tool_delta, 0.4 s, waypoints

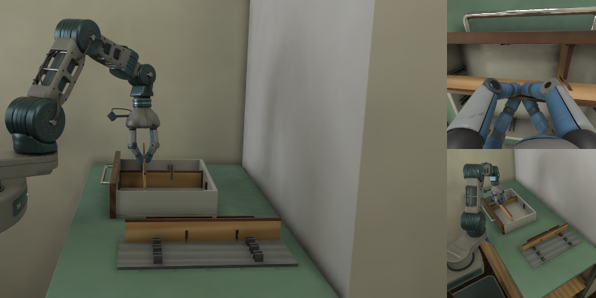R -238 403 1807, 6 99 -13, 61 6 79, 7, tips 0 -12 157, 12 0 157, 0 14 157, -14 0 157. Base. Camera 534, 1 20 98, 100 -4 0

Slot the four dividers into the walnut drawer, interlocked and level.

R503502514502498500493t499519488i472501480m497469479r531501478 B500500500
